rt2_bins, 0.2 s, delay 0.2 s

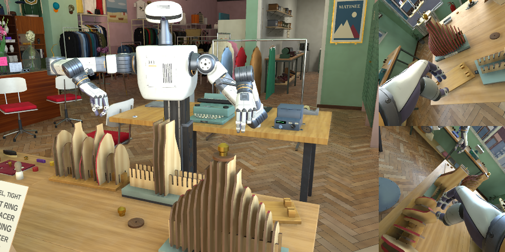R 434 -177 321, 1 0 -100, 4 100 0, 11, tips 15 34 124, 24 60 125, 6 60 125, -10 40 67, -22 39 60. L 440 439 293, 0 0 -100, -98 -17 0, 23, tips 15 -28 124, 23 -66 126, 6 -66 125, -10 -40 66, -21 -39 59. Base. Camera 1703 600 637, -93 -27 -26, -28 96 -1

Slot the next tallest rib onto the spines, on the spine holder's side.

0 128 128 127 128 128 128 224 128 128 128 128 128 128 128 128 128 128 128 128 128 128 128 128 128 128 128 128 128 194 128 128 128 128 128 128 128 128 128 128 128 128 128 128 128 128 128 128
